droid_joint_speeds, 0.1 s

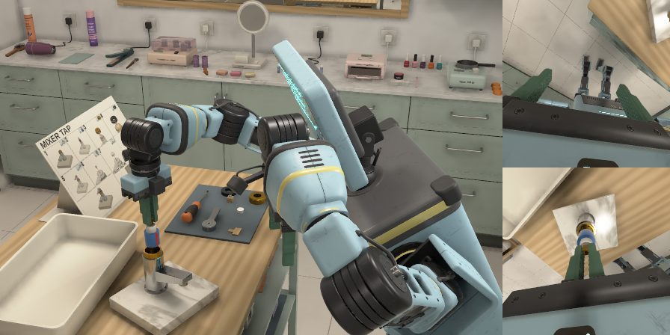R joints 141 26 -93 76 108 -101 100, 569 -153 1094, 0 1 -100, -75 -66 -1, 9. L joints 161 41 -81 112 -44 108 -98, 324 168 1212, 0 0 -100, 0 -100 0, 110. Torso joints 385. Base. Camera 516 1082 1825, -13 -89 -45, -99 16 -1

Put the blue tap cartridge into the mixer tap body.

[-0.03, 0.02, -0.01, 0.03, -0.02, 0.03, 0.00, 1.00, 0.00, 0.00, 0.00, 0.00, 0.00, 0.00, 0.00, 0.00, 0.000, 0.000, 0.000, 0.00]
